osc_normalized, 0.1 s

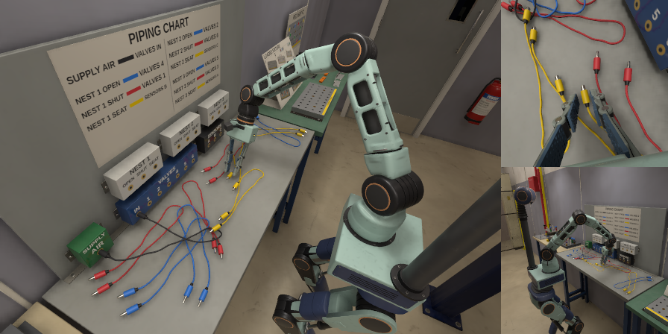R 526 -63 37, 3 42 -91, 100 -6 0, 24. Base. Camera 204 568 696, 27 -69 -67, -90 -43 8

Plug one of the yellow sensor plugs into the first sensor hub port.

[0.000, 0.000, -0.022, -0.004, -0.002, -0.007, 0.64, 0.000, 0.000, 0.000]
